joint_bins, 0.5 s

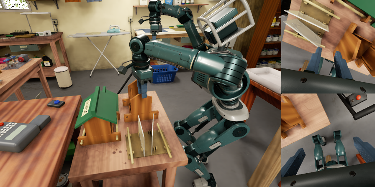R joints 152 14 -122 75 -31 99 -132, 409 -77 339, 0 0 -100, 0 -100 0, 110. L joints 142 51 -128 84 -58 99 -128, 456 343 226, -2 -4 -100, 45 -89 3, 30. Torso joints 266. Base. Camera 412 920 560, 8 -86 -50, -100 -8 -2

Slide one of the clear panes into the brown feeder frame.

128 128 128 127 128 129 128 255 127 152 127 144 118 125 194 69 127 128 128 128
